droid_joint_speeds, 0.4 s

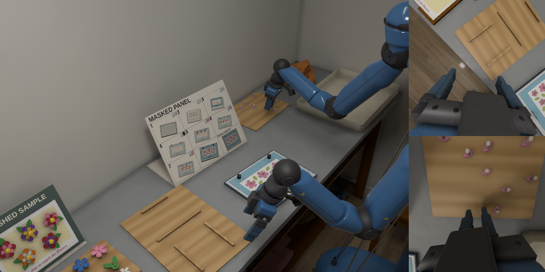R joints 46 26 82 5 -97 -21, 482 -597 62, 21 -9 -97, -39 -92 0, 22. L joints 7 15 121 2 -111 -3, 546 263 182, 42 1 -91, 5 -100 0, 94. Torso joints 658. Base. Camera 536 1093 1107, 13 -80 -59, -99 -12 -4

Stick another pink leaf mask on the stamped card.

[0.23, 0.49, -0.89, 0.04, 0.37, -0.19, 0.76, 0.00, 0.00, 0.00, 0.00, 0.00, 0.00, 0.00, 0.000, 0.000, 0.000, 0.000]
